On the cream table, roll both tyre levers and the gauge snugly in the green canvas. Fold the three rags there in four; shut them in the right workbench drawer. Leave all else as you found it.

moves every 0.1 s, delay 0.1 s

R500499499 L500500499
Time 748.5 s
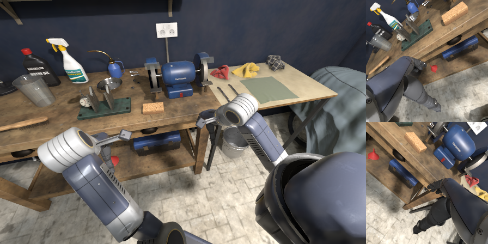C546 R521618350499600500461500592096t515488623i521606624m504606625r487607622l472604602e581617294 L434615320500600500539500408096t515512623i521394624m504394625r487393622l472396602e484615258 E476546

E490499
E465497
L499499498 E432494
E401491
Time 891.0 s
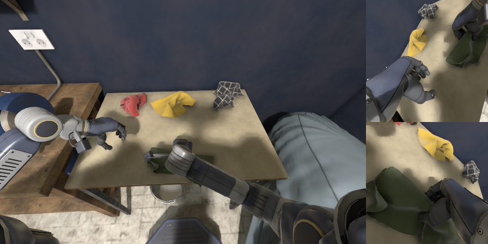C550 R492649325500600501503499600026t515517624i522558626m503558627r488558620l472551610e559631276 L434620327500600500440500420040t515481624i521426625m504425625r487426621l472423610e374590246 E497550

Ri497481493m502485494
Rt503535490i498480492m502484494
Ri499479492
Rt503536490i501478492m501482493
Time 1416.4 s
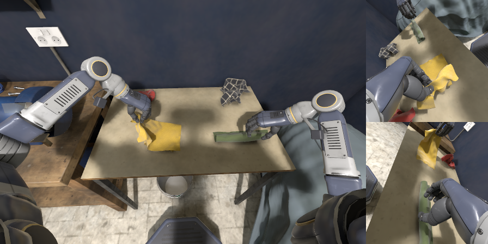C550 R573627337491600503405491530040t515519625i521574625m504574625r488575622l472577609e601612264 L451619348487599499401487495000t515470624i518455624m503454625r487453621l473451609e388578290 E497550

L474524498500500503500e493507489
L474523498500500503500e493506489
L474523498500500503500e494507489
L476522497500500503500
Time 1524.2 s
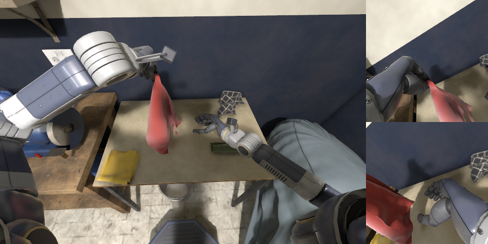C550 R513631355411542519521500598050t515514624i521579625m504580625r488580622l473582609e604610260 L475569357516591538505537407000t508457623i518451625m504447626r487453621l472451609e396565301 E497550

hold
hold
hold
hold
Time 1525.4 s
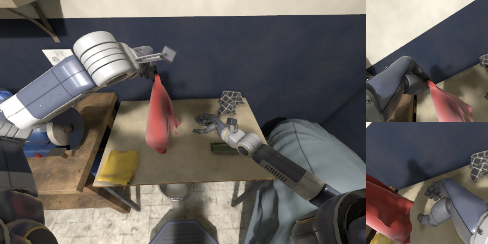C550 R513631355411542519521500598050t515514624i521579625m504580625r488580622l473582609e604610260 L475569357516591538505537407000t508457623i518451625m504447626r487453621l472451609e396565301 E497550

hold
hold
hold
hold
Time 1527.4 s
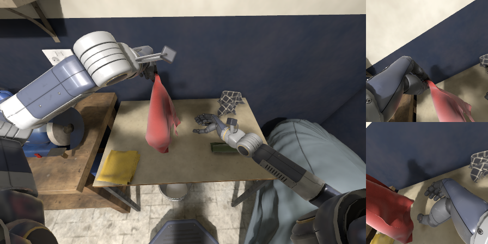C550 R513631355411542519521500598050t515514624i521579625m504580625r488580622l473582609e604610260 L475569357516591538505537407000t508457623i518451625m504447626r487453621l472451609e396565301 E497550

hold
hold
hold
R497501490500505500500t500506500i500495500m500496500r500495500l500496500
R495501483500510501500
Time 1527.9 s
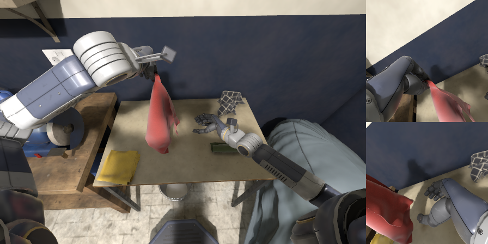C550 R513631354412542520522500598050t515514624i521579625m504579625r488580622l473582609e601614256 L475569357516591538505537407000t508457623i518451625m504447626r487453621l472451609e396565300 E497550

R494499480500512502500i500495500m500495500r500495500l500496500
R494499480500511501500t499500500i500500501m500499500r500496500l500496500
R494499482501511501500t500505499i500498500m500499500e465519466
R494500483501511501500t500502500i500498500m500498500e482507477
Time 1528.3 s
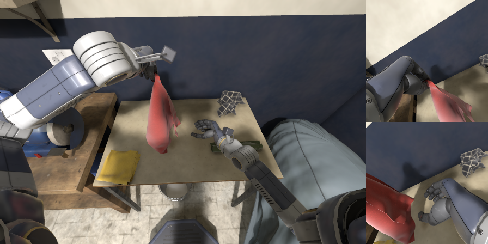C550 R511631347416540537541500591040t515520624i521575626m504575625r488573622l473575609e582628238 L475569357516591538505537407000t508457623i518451625m504447626r487453621l472451609e397565301 E497550

R494500483500511501500t501506499i500496499e501498489
R494500482500511501500t500500501i500499500e511493499
R489501482501512501500t500505500i500497500e510496508
R482500482502513501500t500498500i500501500e500503513
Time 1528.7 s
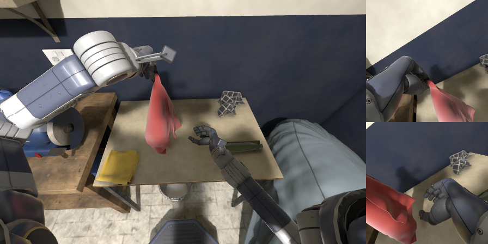C550 R507632340423539551556501583034t515523624i521571625m504573625r488573622l473575609e584627236 L475569357516591538505537407000t508457623i518451625m504447626r487453621l472451609e396565301 E497550

R479499482502514502500t500498500i500501500e494506523
R478499482502515502500e489508531
R478499482502515501500e479511528
R479499484502514501500e468514518
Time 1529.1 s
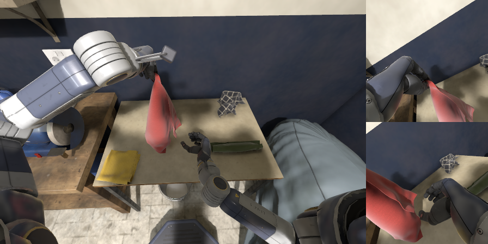C550 R499631334434536566571500571036t515522624i521572625m504573625r488573622l473575609e579630246 L475569357516591538505537407000t508457623i518451625m504447626r487453621l472451609e397565301 E497550

R481500491501512501500e464514508
R483501499500509500500e464511501
R484501504500507500500e465509496
R485501505500506500500e466507493
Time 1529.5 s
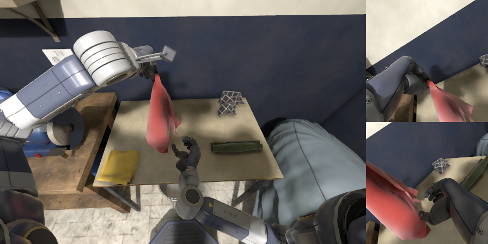C550 R492631332446534577581500558036t515522624i521572625m504573625r488573622l473575609e564636248 L475569357516591538505537407000t508457623i518451625m504447626r487453621l472451609e397565301 E497550

R491500502
R497500500500501500500
hold
hold
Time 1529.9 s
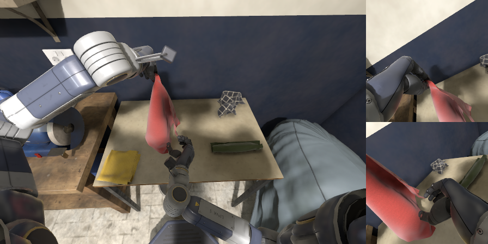C550 R489632333449534579584500554036t515522624i521572625m504573625r488573622l473575609e559637246 L475569357516591538505537407000t508457623i518451625m504447626r487453621l472451609e397565301 E497550

hold
R501499499
hold
hold
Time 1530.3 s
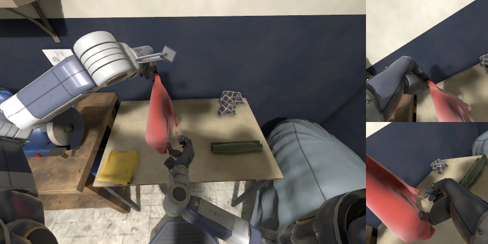C550 R489631333449534579584500554036t515522624i521572625m504573625r488573622l473575609e559637247 L475569357516591538505537407000t508457623i518451625m504447626r487453621l472451609e397565301 E497550

hold
hold
hold
hold
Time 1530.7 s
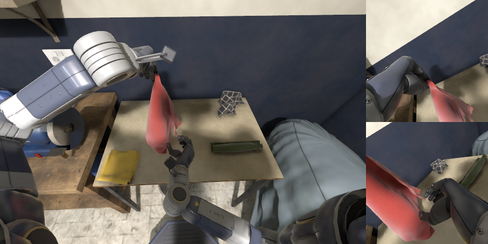C550 R489631333449534579584500554036t515522624i521572625m504573625r488573622l473575609e559637247 L475569357516591538505537407000t508457623i518451625m504447626r487453621l472451609e397565301 E497550

hold
hold
hold
hold
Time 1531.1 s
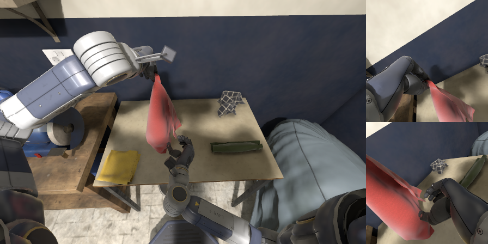C550 R489631333449534579584500554036t515522624i521572625m504573625r488573622l473575609e559637247 L475569357516591538505537407000t508457623i518451625m504447626r487453621l472451609e397565301 E497550

hold
hold
hold
hold
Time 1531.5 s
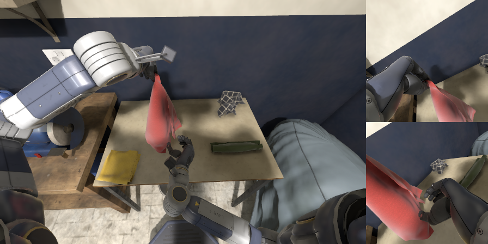C550 R489631333449534579584500554036t515522624i521572625m504573625r488573622l473575609e559637247 L475569357516591538505537407000t508457623i518451625m504447626r487453621l472451609e397565301 E497550

hold
hold
hold
hold
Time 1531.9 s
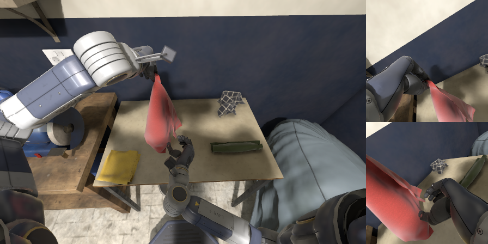C550 R489631333449534579584500554036t515522624i521572625m504573625r488573622l473575609e559637247 L475569357516591538505537407000t508457623i518451625m504447626r487453621l472451609e397565301 E497550

hold
hold
hold
hold
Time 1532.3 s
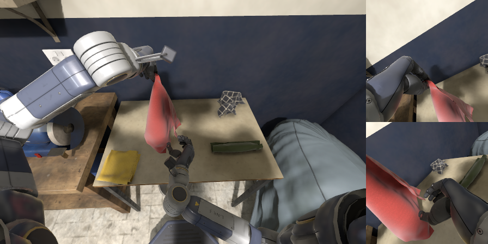C550 R489631333449534579584500554036t515522624i521572625m504573625r488573622l473575609e559637247 L475569357516591538505537407000t508457623i518451625m504447626r487453621l472451609e397565301 E497550

hold
hold
hold
hold
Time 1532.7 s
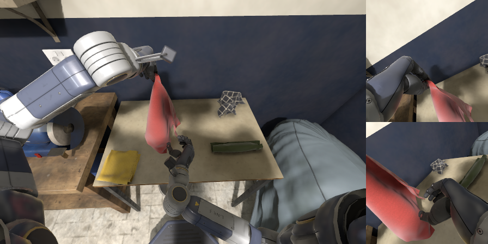C550 R489631333449534579584500554036t515522624i521572625m504573625r488573622l473575609e559637247 L475569357516591538505537407000t508457623i518451625m504447626r487453621l472451609e397565301 E497550

hold
hold
hold
hold
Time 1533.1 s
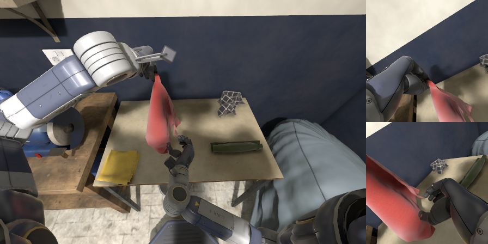C550 R489631333449534579584500554036t515522624i521572625m504573625r488573622l473575609e559637247 L475569357516591538505537407000t508457623i518451625m504447626r487453621l472451609e397565301 E497550

hold
hold
hold
R505500504
R508499510
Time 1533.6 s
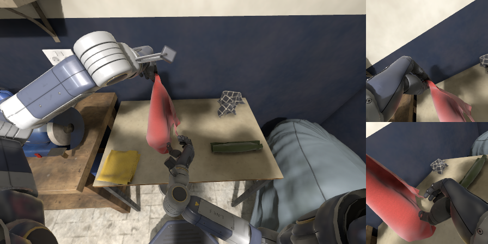C550 R490632335449534579584500554036t515522624i521572625m504573625r488573622l473575609e559637247 L475569357516591538505537407000t508457623i518451625m504447626r487453621l472451609e397565301 E497550

R506499512
R502499510
R500499510
R499500510
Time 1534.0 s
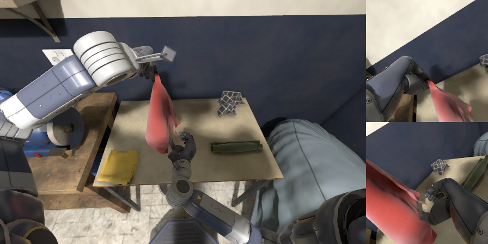C550 R491631340449534579584500554036t515522624i521572625m504573625r488573622l473575609e557637245 L475569357516591538505537407000t508457623i518451625m504447626r487453621l472451609e397565301 E497550

R499500510
R500500510
hold
R501499501
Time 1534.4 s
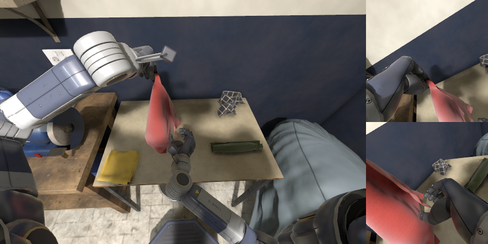C550 R490632344449534579584500554036t515522624i521572625m504573625r488573622l473575609e553637244 L475569357516591538505537407000t508457623i518451625m504447626r487453621l472451609e397565301 E497550

R501499499
hold
hold
hold
hold
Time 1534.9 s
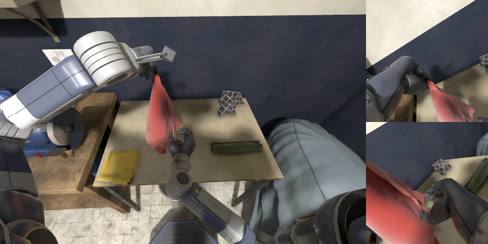C550 R490631344449534579584500554036t515522624i521572625m504573625r488573622l473575609e553637244 L475569357516591538505537407000t508457623i518451625m504447626r487453621l472451609e397565301 E497550

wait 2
Rt500501500r500499500
Rt500505500i500496500m500496500r500495500l500496500
R500500497
Rt500504500i500496500m500496500r500495500l500496500
